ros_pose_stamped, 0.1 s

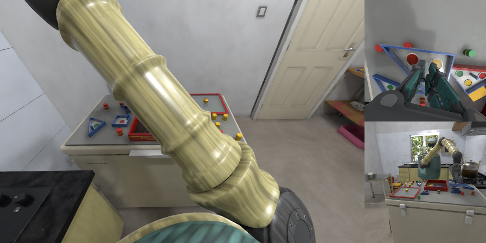R 880 -308 995, 1 1 -100, -80 -60 -1, 11. Base. Head -43 40. Camera 113 -58 1387, 57 -52 -64, -68 -74 0
pose: {position: {x: 0.8800, y: -0.3079, z: 0.9955}, orientation: {x: -0.894, y: 0.448, z: -0.005, w: 0.006}}
gripper: {position: 0.0111}
base: {forward: 0.0000, left: 0.0000, turn_left: 0.000}
head: {pan: -0.743, tilt: 0.696}

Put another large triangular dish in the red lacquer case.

pose: {position: {x: 0.8225, y: -0.3099, z: 0.9957}, orientation: {x: -0.819, y: 0.574, z: 0.000, w: 0.002}}
gripper: {position: 0.0002}
base: {forward: 0.0001, left: 0.0000, turn_left: 0.000}
